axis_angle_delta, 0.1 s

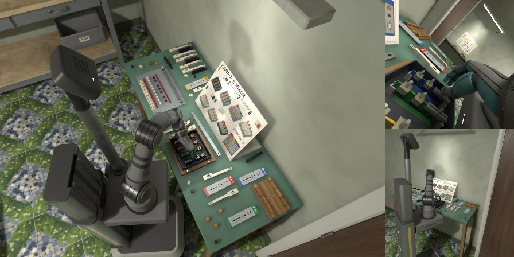R 299 188 71, 14 -30 -94, 36 -87 33, 12, tips 12 27 105, 20 52 105, 6 52 105. Base. Camera 260 -355 1247, 4 51 -86, 100 -5 1

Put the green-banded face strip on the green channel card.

position: 0.7 -0.9 2.3; rotation: 0.99 0.15 0.00 0.6; gripper: 3.3; thumb: 0.0 -1.3 0.0; index: 0.0 1.3 0.0; middle: 0.0 1.3 0.1
base: 0.0 0.0 0.0
